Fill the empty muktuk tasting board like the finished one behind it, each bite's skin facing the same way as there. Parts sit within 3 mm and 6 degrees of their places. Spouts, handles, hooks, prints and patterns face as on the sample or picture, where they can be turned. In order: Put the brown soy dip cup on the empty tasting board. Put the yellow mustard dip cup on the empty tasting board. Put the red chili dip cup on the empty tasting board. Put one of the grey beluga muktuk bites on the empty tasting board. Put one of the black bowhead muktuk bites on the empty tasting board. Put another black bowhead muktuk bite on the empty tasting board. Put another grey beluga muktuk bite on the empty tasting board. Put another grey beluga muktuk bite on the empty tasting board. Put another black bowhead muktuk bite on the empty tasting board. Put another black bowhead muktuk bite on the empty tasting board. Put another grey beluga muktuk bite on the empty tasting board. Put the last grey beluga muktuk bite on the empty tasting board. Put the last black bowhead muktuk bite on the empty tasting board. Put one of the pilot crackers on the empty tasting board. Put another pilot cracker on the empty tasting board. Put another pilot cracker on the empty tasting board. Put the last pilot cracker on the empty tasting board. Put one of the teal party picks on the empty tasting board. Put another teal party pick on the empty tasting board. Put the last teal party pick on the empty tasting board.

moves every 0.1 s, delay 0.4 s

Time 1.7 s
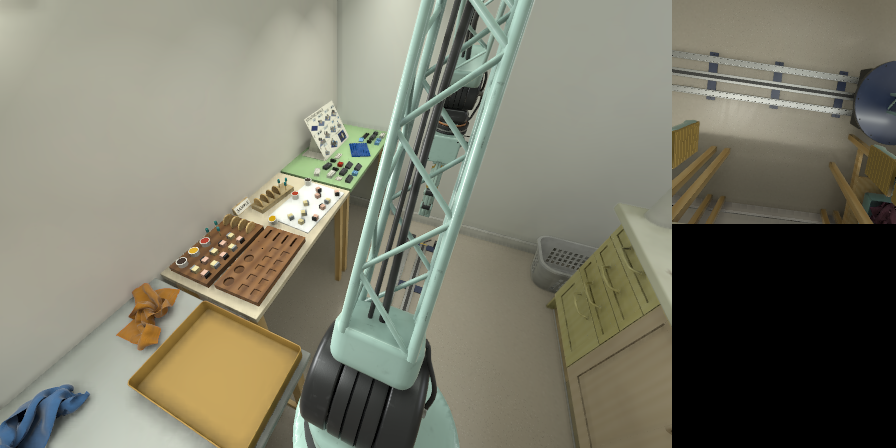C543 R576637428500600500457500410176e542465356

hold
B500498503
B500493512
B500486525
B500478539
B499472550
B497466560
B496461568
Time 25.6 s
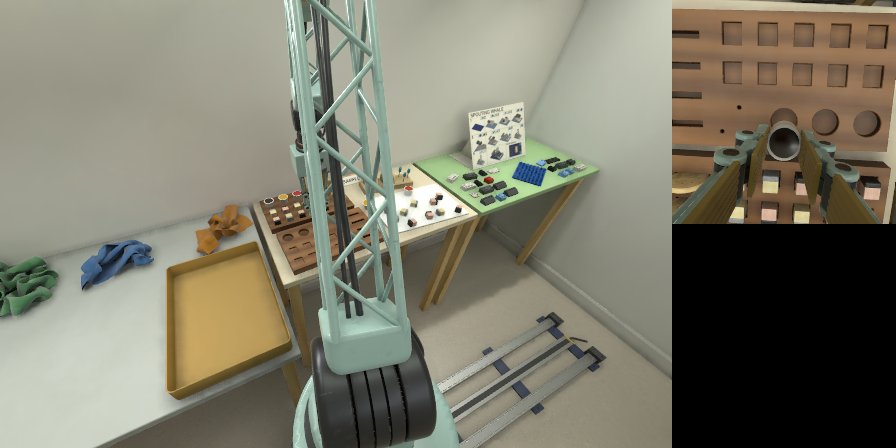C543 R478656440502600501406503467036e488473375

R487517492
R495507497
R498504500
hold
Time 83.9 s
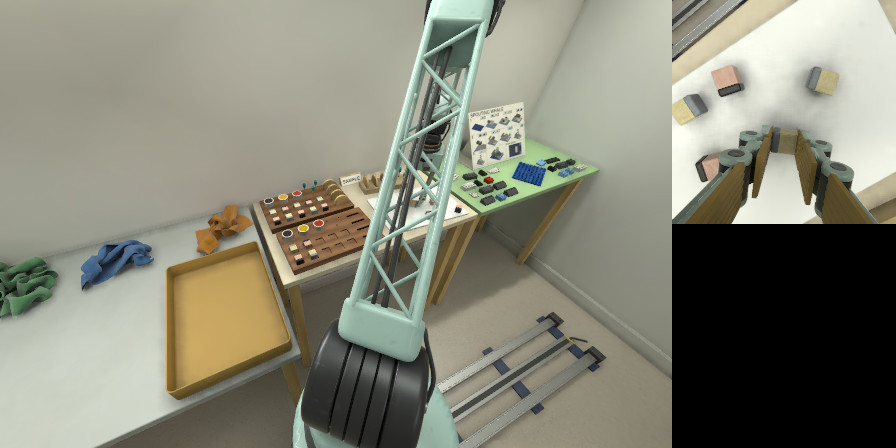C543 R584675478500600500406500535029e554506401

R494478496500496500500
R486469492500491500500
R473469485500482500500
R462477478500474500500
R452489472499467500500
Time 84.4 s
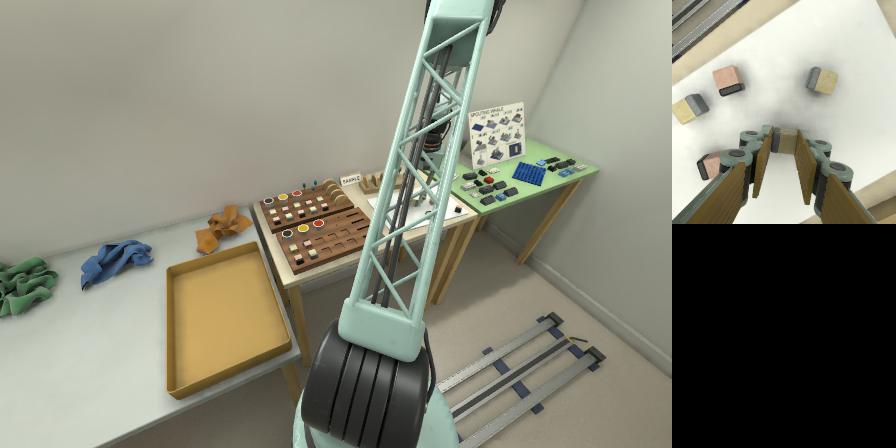C543 R584674478500600500406500535028e554505400

R447496469499464500500
R444500468498462500500
R444500468498462500500
R445500468498462501500
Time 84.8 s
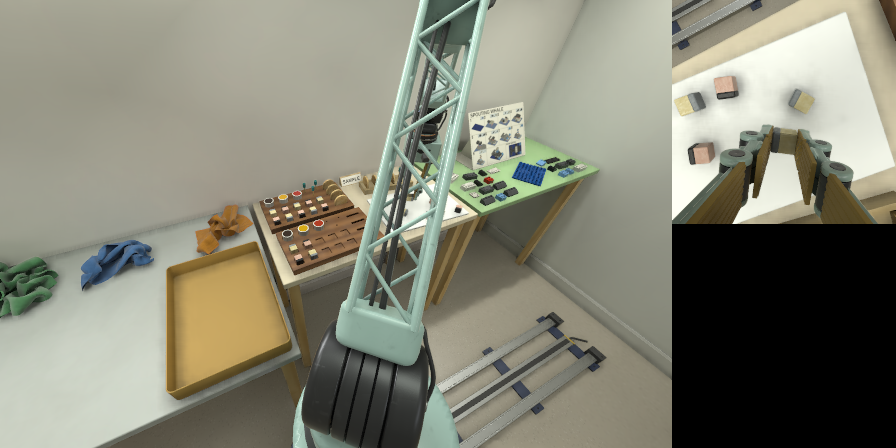C543 R571662471500600501400500507028e543491391

R445501468498462501500
R445500467498462501500
R445500468498463501500
R444500468498462502500
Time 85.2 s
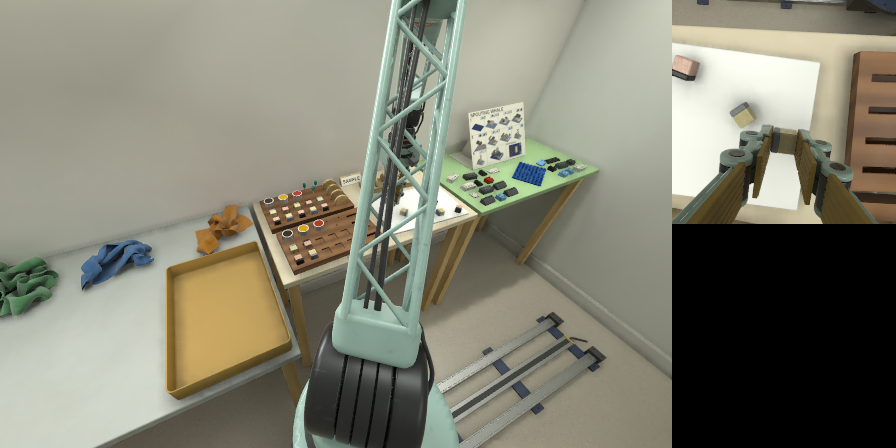C543 R552662460501600501408502461028e533485388

R444501468498462502500
R445501468498463501500
R445500468498463501500
R445500468498462502500
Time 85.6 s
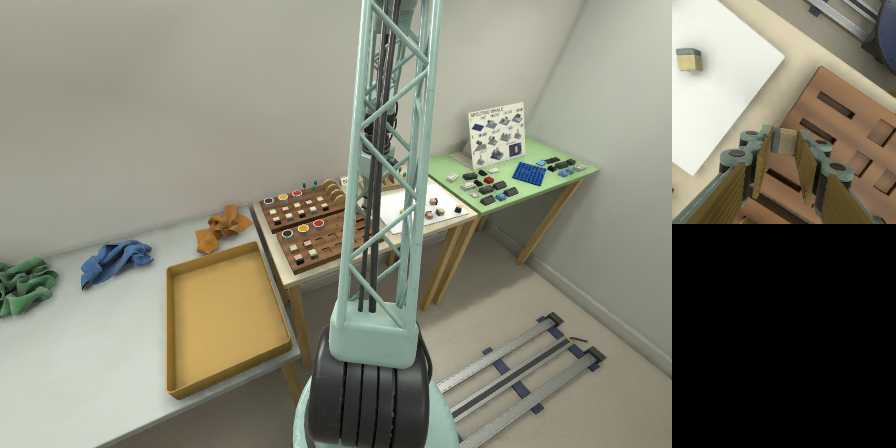C543 R526662446502600501447502415028e516477381

R447502469498464502500
R454508473499469502500
R463513479499475502500
R477516487498484502500
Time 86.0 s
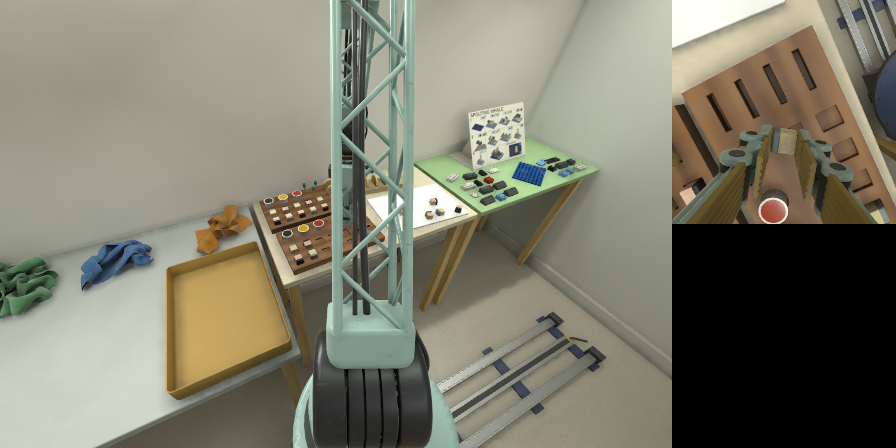C543 R506662434502600501491501400028e505473377

R487514494498492502500
R496508498
hold
R500500500500500501500
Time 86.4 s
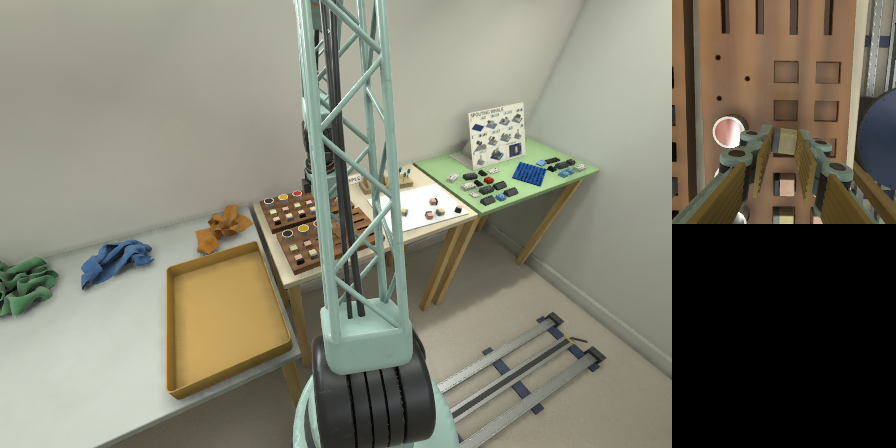C543 R486665423502600501538501408028e491473375

hold
hold
hold
R500503500
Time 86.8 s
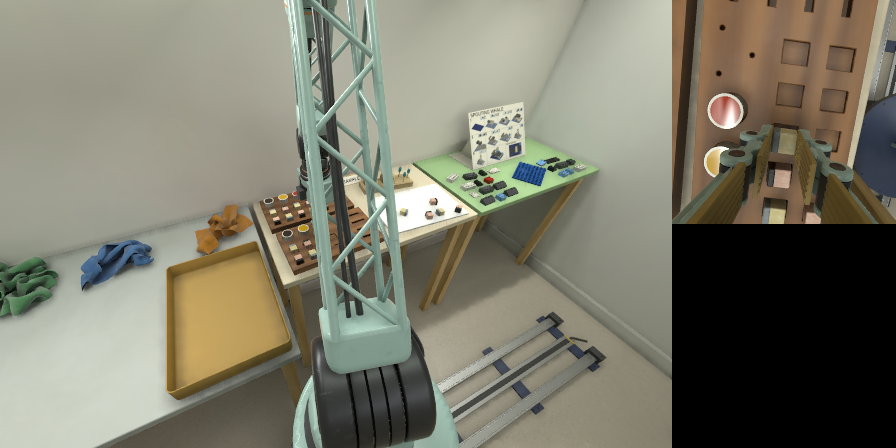C543 R484668422501600500542500409028e491474377

R500507500
R500509500499500500500
R500508500
R500506500
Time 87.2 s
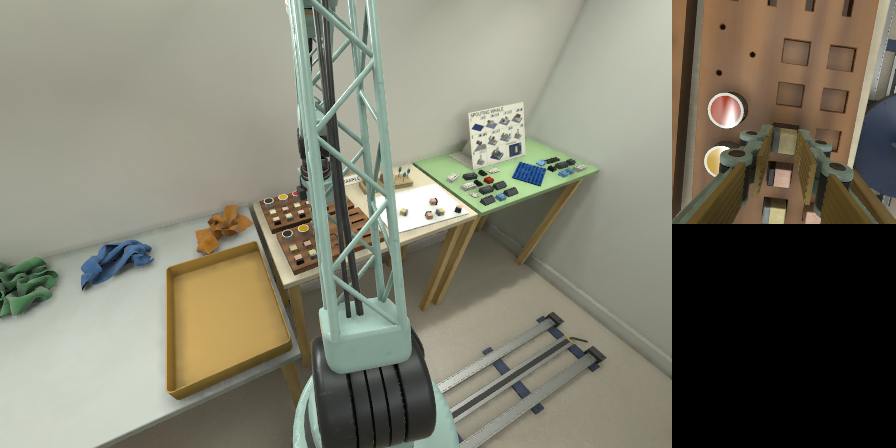C543 R484668422500600500542500409028e491474378

R500505500
R500504500
R500502500500500500509
R500501500
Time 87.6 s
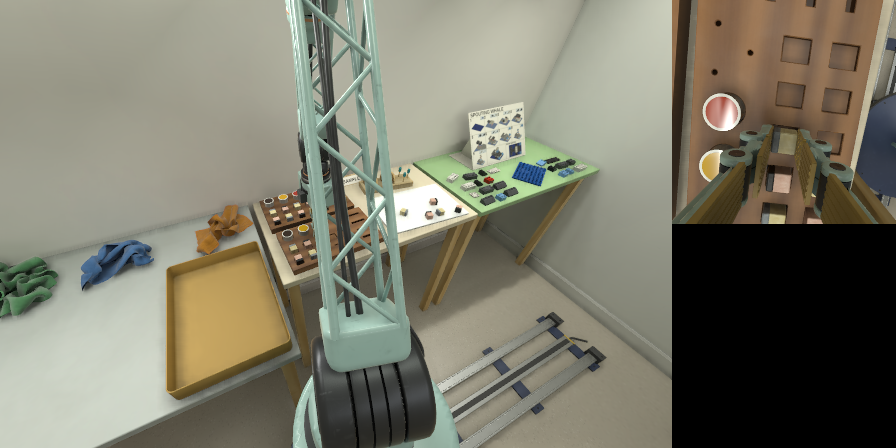C543 R484672422500600499542499409028e490477381

hold
hold
hold
hold
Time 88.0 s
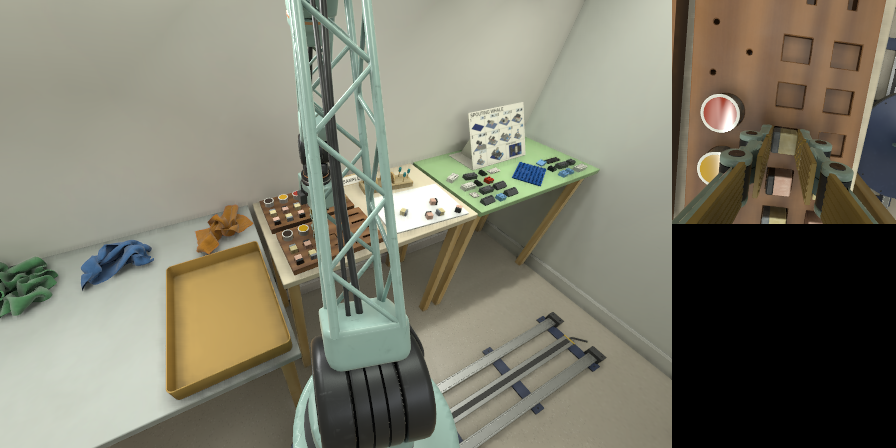C543 R484673422500600499542499409038e490478381

R500496500
R500491500
R501480501
R504472502
R512471507500501500500
R523479512500503500500
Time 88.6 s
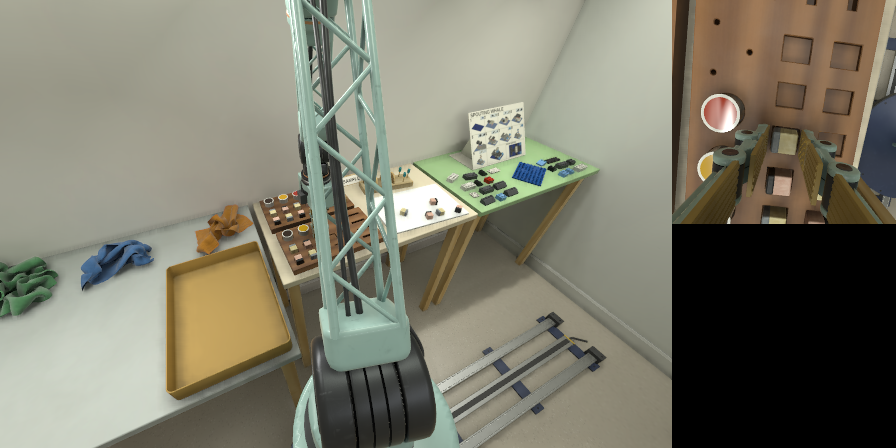C543 R484671422500600499542499409037e490476380

R537490520499504500500
R549497524500505500500
R556501529500505500500
R559501529500505499500
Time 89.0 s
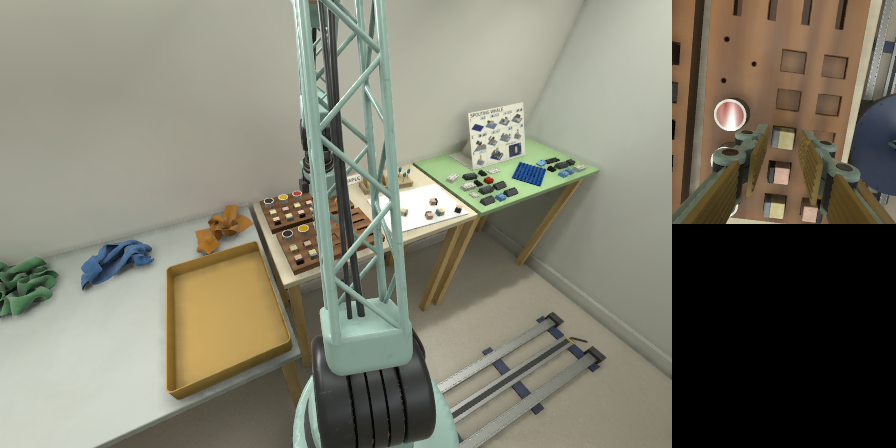C543 R489661424500600500541500409037e495470372

R559500530501506498500
R559500530501506498500
R559500530501506498500
R559501530501505498500
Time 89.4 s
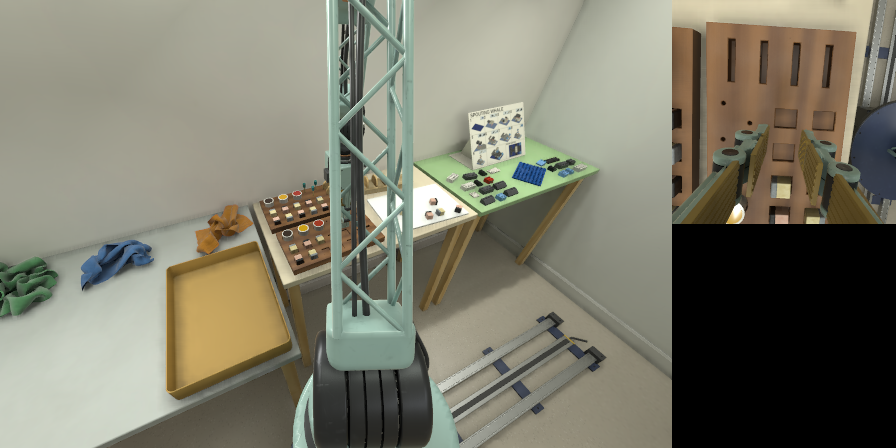C543 R510660435499600499534499406037e509473377

R559500529501505498500
R559500530501506498500
R559501531502506498500
R558501530502506498500
